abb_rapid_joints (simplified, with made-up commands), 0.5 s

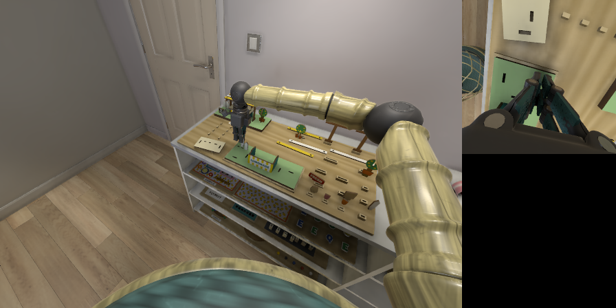R joints 95 18 81 84 96 84 -1, 807 74 88, 0 0 -100, 92 -40 0, 5. Torso joints 578. Base. Head 9 44. Camera 131 12 630, 71 11 -69, 15 -99 0
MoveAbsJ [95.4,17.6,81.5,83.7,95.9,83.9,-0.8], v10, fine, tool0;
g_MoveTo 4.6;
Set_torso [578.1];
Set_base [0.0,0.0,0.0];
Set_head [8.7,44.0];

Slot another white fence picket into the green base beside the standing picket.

MoveAbsJ [95.0,17.6,81.2,83.9,95.6,83.4,-0.6], v10, fine, tool0;
g_MoveTo 0.0;
